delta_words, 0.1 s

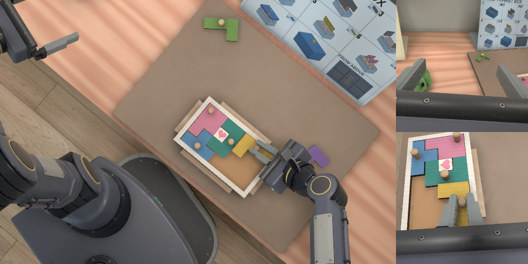R 149 1302 34, -55 72 44, 65 3 76, 13. L -272 1098 297, 79 39 47, 54 -10 -84, 110. Camera 1384, 1 100 6, 100 -1 0

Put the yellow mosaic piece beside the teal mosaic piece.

R down 3 tipaway 2 close 5 L right 0 tipaway 0
